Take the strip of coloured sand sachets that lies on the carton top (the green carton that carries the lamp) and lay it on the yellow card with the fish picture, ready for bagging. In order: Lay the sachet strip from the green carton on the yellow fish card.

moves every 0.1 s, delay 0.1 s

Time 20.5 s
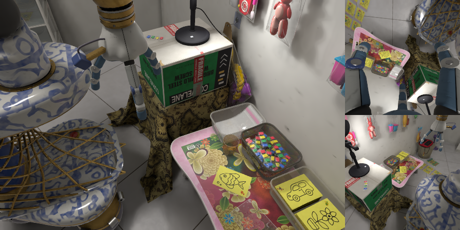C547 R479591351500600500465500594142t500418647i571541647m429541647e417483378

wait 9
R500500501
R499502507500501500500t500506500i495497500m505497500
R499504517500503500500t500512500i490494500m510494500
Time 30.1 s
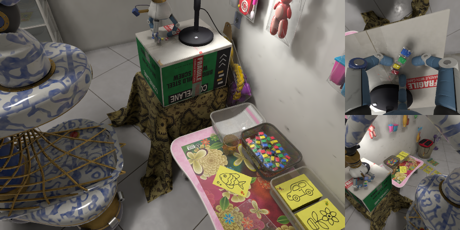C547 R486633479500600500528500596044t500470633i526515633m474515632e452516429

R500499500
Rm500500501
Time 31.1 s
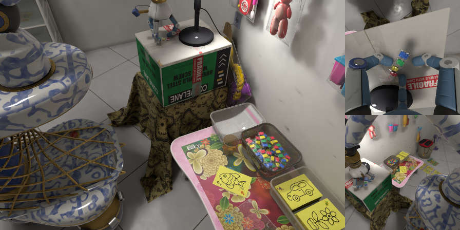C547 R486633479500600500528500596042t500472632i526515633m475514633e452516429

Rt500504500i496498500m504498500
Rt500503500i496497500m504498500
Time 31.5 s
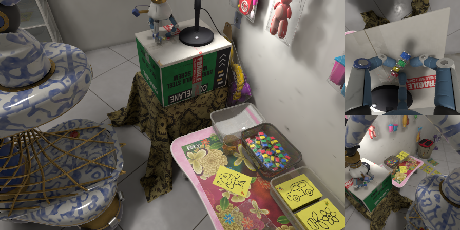C547 R486633479500600500528500596032t500477632i521512633m479512633e452516429

Rt500498500i496497500m504497500
Ri495497500m504497500
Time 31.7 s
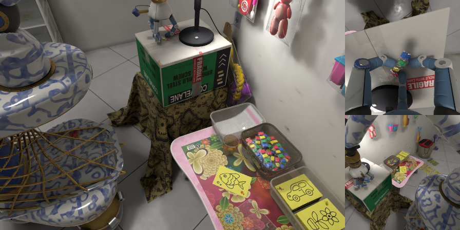C547 R486633479500600500528500596028t500477633i519511633m481511633e452516429

R500501500m505497500
Ri495497500m505497500
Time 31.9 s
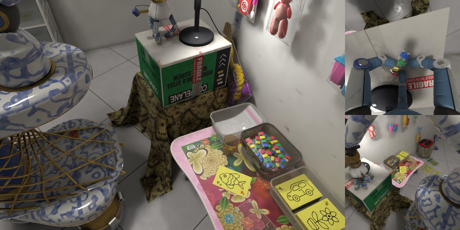C547 R486633479500600500528500596025t500475633i516509633m484509633e452516429

Ri495497500m505497500
Ri495497500m505497500
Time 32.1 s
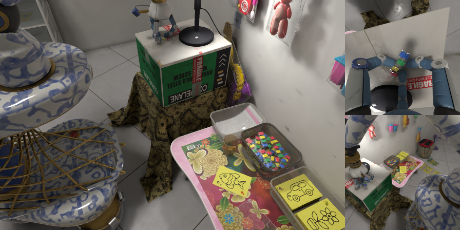C547 R486633479500600500528500596023t500475633i515509633m486509633e452516430

Ri495497500m505497500
R500500499i495496499m505496499
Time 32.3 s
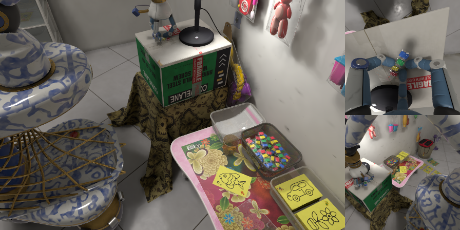C547 R486633479500600500528500596020t500474633i512508633m488508633e452516430

Ri495496500m504496500
R500501500i495496499m505496499
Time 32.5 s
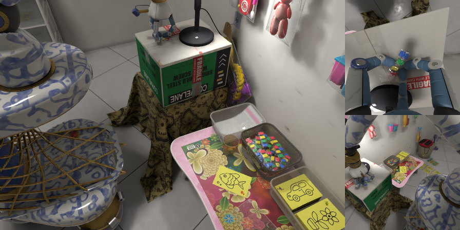C547 R486633479500600500528500596017t500474633i510507634m491507634e452516429

Ri495496499m505496499
R500501500t500507498i497497497m503497497
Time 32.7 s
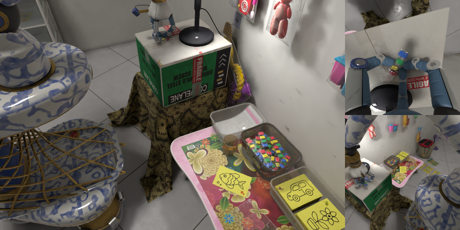C547 R486633479500600500528500596015t500473633i507506634m493506634e452516429

Rt500509497i495496495m504496495
R500500500i496496495
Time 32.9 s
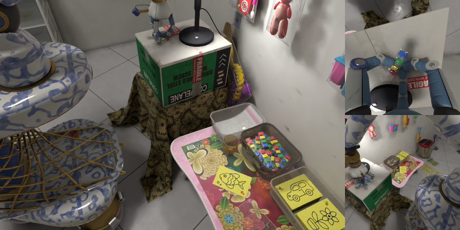C547 R486633479500600500528500596014t500473634i507506634m493506634e452516429

R500500500
hold
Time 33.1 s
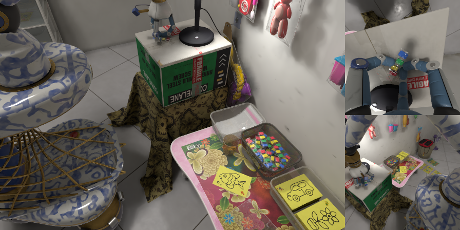C547 R486633479500600500528500596014t500474634i507506633m493506633e452516429

hold
R500496500
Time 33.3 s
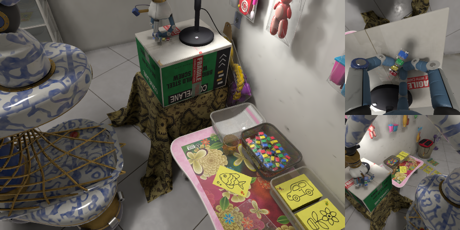C547 R486633479500600500528500596014t500474634i507506633m493506633e452516429

R500492500
R498485499
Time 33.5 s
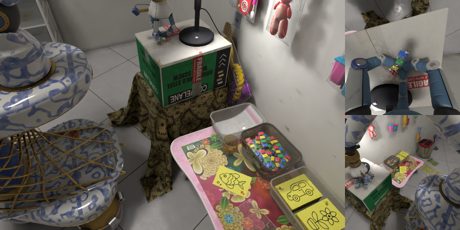C547 R486632479500600500528500596014t500474634i507506633m493506633e452515429

R496480498
R492478497
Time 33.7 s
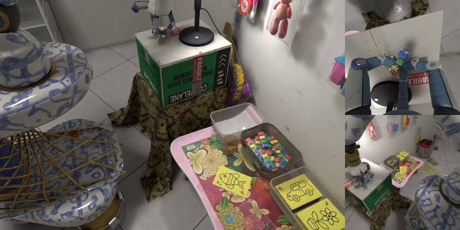C547 R486628479500600500528500596014t500474634i507506633m493506633e451514428

R490481496
R493488497
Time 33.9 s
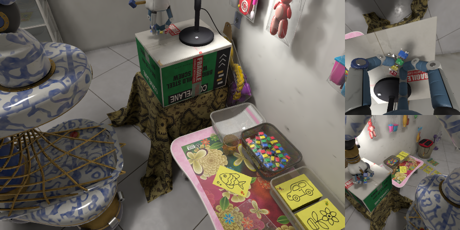C547 R483623478500600500528500596014t500474634i507506633m493506633e448509426

hold
hold
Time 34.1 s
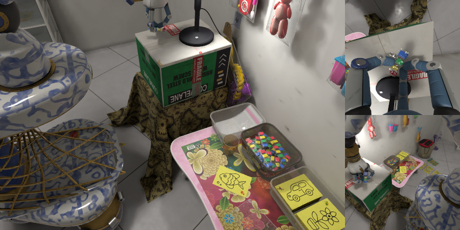C547 R483622478500600500528500596014t500474634i507506633m493506633e447508425

hold
R500498492
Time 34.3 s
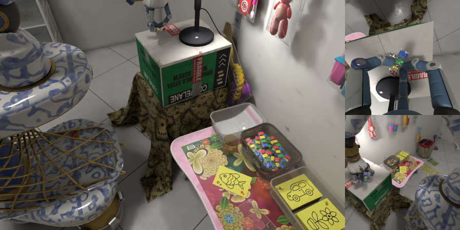C547 R483622478500600500528500596014t500474634i507506633m493506633e447508425

R501495482
R504492466500501500500
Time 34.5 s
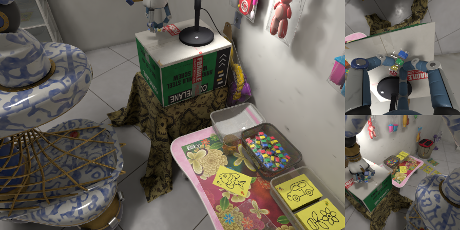C547 R483621474500600500528500596014t500474634i507506633m493506633e447506423

R509491453
R514492445500502499500
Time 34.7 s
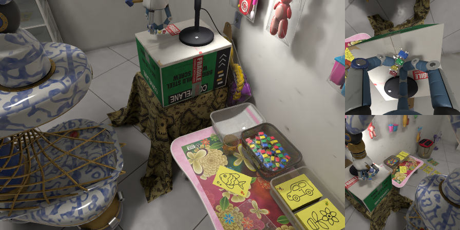C547 R484620468500600500529500596014t500474634i507506633m493506633e446505421

R518494445
R522497446499502500500
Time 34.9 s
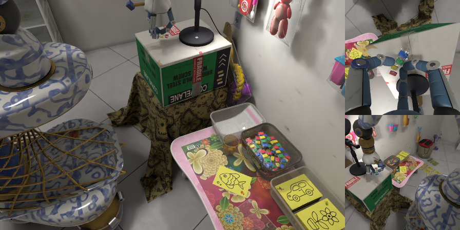C547 R488618453501600501530499595014t500474634i507506633m493506633e446500411

R525500448499502500500
R527503449499502499500
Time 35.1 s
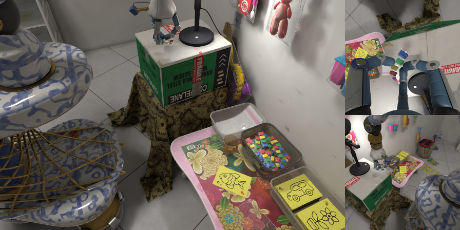C547 R492618445501600500532500595014t500474634i507506633m493506633e446499408

R528504450500502499500
R529507451500502499500
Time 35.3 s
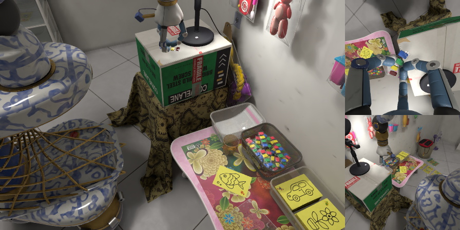C547 R499619431501600500533499594014t500474634i507506633m493506633e449499401

R531510452
R531513453499502499500
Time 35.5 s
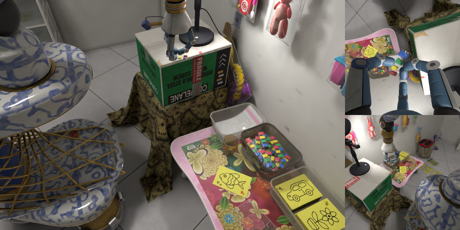C547 R506621421502600500534499594014t500474634i507506633m493506633e453501396

R532515454
R532518456500502499500
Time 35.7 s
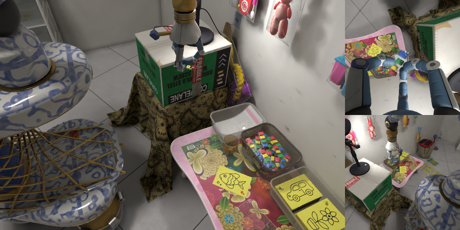C547 R513624412502600500535499594014t500474634i507506633m493506633e457504392

R532521457500502499500
R532523458499502498500
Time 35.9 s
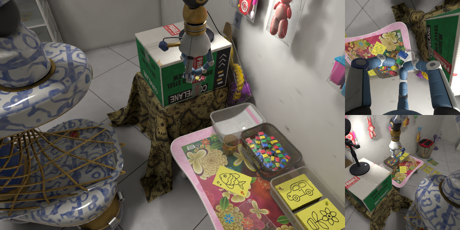C547 R518627405502600500536499593014t500474634i507506633m493506633e459507389

R531526460499502498500
R530530462
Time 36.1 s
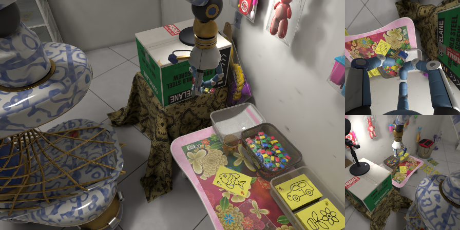C547 R526634394503600499538499593014t500474634i507506633m493506633e466515383

R530533464500502498500
R529536466500502498500
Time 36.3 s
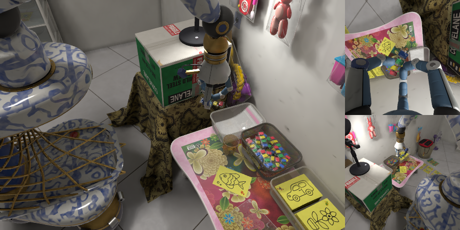C547 R531639388503600499539499592014t500474634i507506633m493506633e469519381

R528539468500502498500
R526542471500502499500
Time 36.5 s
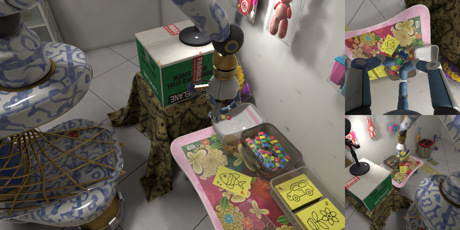C547 R537647381504600500540499592014t500474634i507506633m493506633e473527377

R525544474499502498500
R524546477499502498500
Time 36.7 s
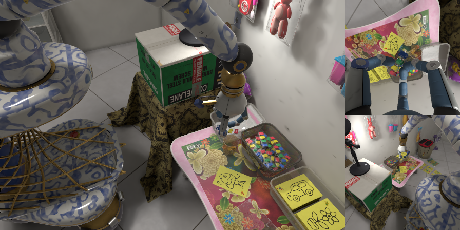C547 R542655374504600500541499591014t500474634i507506633m493506633e477537373

R522547479
R518546482500502498500
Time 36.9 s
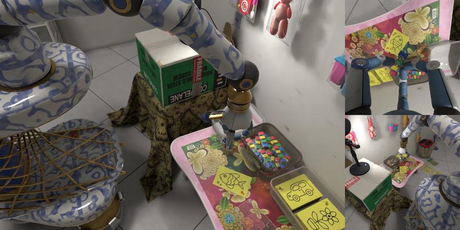C547 R547665369505600499543499591014t500474634i507506633m493506633e480549371

R515540487
R511529492
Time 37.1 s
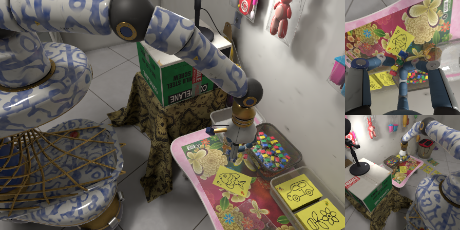C547 R551676365506600499544498590014t500474634i507506633m493506633e481568370

R506518496
R503508499
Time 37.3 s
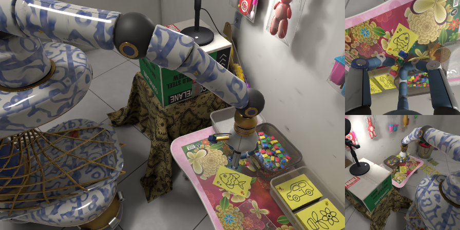C547 R553680364506600499544498590014t500474634i507506633m493506633e481572370

hold
hold
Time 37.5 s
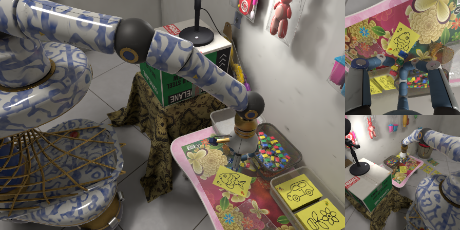C547 R553681364506600499544498590014t500474634i507506633m493506633e480576370

R500500501
hold
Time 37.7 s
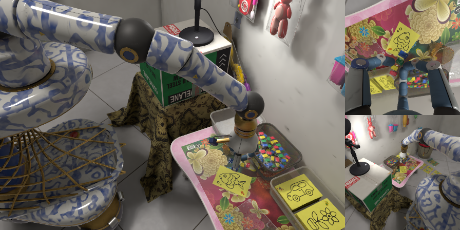C547 R553681364506600499544498590014t500474634i507506633m493506633e480576370

hold
R500502500
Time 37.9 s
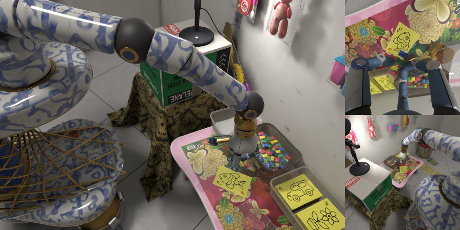C547 R553681364507600499544498590014t500474634i507506633m493506633e480576370

R500507500e500507500
R500515500e500514500
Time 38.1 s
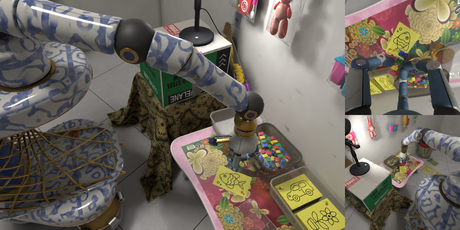C547 R553682364506600499544498590014t500474634i507506633m493506633e480576370

R500522500e500521500
R500527500e500528500
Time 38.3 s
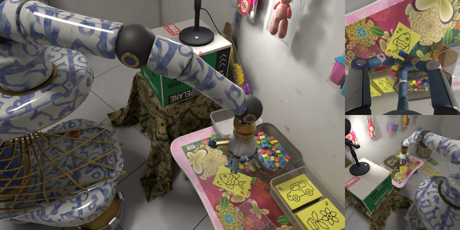C547 R553686364507600499544498590014t500474634i507506633m493506633e480579370

R500529500e499531501
R500526500e499528501
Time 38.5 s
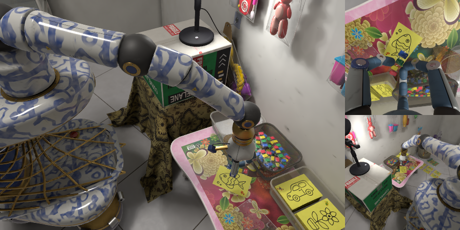C547 R553694364506600499544498590014t500474634i507506633m493506633e480588371

R501519500e500520500
R500520501e500519500
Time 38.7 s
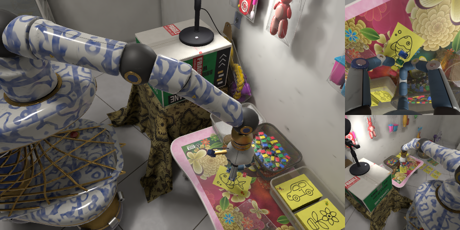C547 R553698364506600499544498590014t500474634i507506633m493506633e480593371

R500522500e500521500
R500521500e500521500
